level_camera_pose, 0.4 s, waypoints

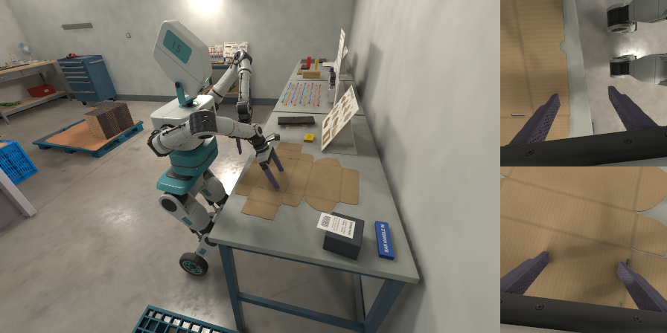R 98 680 888, 42 90 -11, -26 0 -97, 128. L -48 660 1105, 4 100 -1, -96 4 26, 90. Base. Camera 699, -4 57 82, 100 6 0
R524670472542590489474500403128 L488665526504600499404504526090 B500500500

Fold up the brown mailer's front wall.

R518671474541591489474500403128
